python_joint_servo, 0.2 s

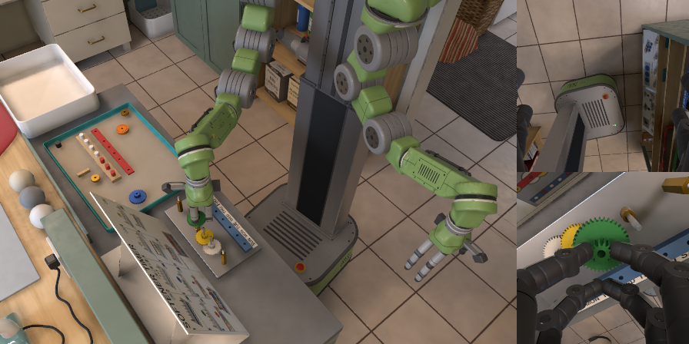R joints -25 15 49 44 128 138 -77, 544 25 99, 0 0 -100, -65 -76 0, 10, tips 18 -14 146, 18 12 146, -18 5 146, -18 -6 146. L joints 65 -23 84 53 118 150 -144, 245 555 125, 0 0 -100, 96 -29 0, 126, tips 18 74 147, 18 -74 147, -18 -74 147, -18 74 147. Torso joints 788. Base. Camera 975 592 1135, -48 -42 -77, -68 74 2
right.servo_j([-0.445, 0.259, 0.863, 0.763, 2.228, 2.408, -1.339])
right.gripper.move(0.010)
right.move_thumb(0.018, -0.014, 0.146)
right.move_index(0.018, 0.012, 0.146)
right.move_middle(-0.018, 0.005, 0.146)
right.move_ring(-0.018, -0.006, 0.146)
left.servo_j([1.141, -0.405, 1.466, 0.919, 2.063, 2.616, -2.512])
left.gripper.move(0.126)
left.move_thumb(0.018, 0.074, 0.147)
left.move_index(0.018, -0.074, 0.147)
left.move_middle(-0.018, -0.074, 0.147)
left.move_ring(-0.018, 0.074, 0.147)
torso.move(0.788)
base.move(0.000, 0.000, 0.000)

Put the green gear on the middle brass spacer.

right.servo_j([-0.444, 0.258, 0.848, 0.770, 2.240, 2.391, -1.328])
right.gripper.move(0.000)
right.move_thumb(0.018, -0.003, 0.142)
right.move_index(0.018, -0.003, 0.139)
right.move_middle(-0.018, -0.010, 0.138)
right.move_ring(-0.018, 0.009, 0.139)
left.servo_j([1.141, -0.404, 1.466, 0.918, 2.063, 2.615, -2.512])
